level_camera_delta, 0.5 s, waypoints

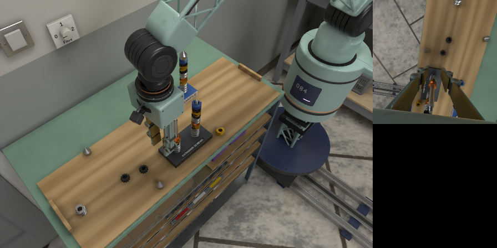R -71 727 472, 0 100 0, -72 0 69, 42. Camera 858, 0 80 60, 100 0 0

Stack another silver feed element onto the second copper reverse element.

R341534387494505506500
